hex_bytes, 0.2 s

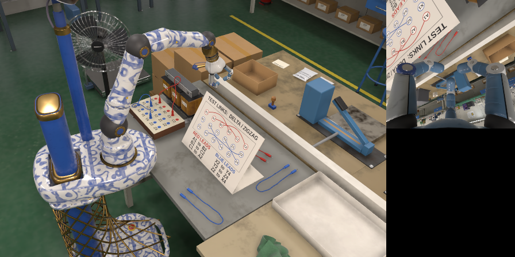R 137 1009 1513, 29 94 19, 49 -32 81, 28, tips 0 -22 133, 19 11 132, -19 11 132. Base. Camera 1359, 1 65 76, 100 -1 0

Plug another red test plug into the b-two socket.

801805804800800800CCD800800800800800800800800800961999800
